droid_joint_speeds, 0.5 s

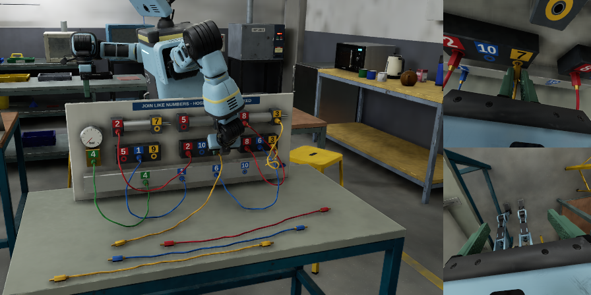R joints 97 35 -78 121 -85 100 -94, 346 -119 326, 0 0 -100, 0 -100 0, 110. L joints -3 115 -100 125 9 43 -27, -94 380 170, -6 -78 -62, -100 6 1, 14. Torso joints 515. Base. Camera 395 1833 671, -31 -90 -30, -95 32 1

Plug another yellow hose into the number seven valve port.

[0.00, -0.01, 0.00, 0.00, 0.00, 0.00, 0.00, 0.00, 0.01, -0.06, -0.02, 0.08, 0.00, -0.03, -0.03, 1.00, 0.000, 0.000, 0.001, -0.001]
